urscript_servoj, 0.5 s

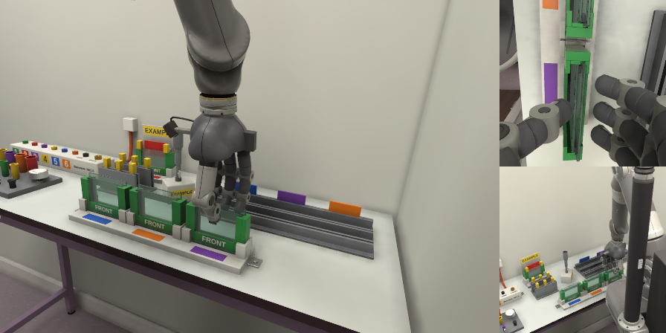R joints -19 27 -21 132 32 23 -58, 483 12 95, 12 4 -99, 95 29 12, 21, tips 0 -23 176, 30 21 178, 0 21 179, -30 21 178. Torso joints 821. Camera 120 -325 328, 76 58 -30, 62 -78 7
servoj([-0.3367, 0.4772, -0.3683, 2.3000, 0.5646, 0.3936, -1.0059])
rq_move(220)
set_thumb([0.000, -0.023, 0.176])
set_index([0.030, 0.021, 0.178])
set_middle([0.000, 0.021, 0.179])
set_ring([-0.030, 0.021, 0.178])
set_torso([0.821])

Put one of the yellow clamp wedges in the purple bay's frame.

servoj([-0.6325, 0.3500, -0.5212, 2.3196, 0.3519, 0.5051, -0.7091])
set_index([0.030, 0.021, 0.179])
set_middle([0.000, 0.021, 0.178])
